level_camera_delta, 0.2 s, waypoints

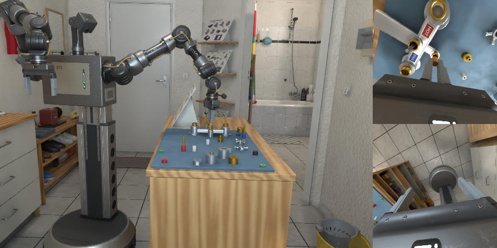R -612 148 1250, 0 100 0, -98 0 20, 110. L 148 324 1624, 0 100 0, 32 0 -95, 13. Base. Camera 1292, 1 21 98, 100 -3 0

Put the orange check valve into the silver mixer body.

L499504499500500500487 B500500500
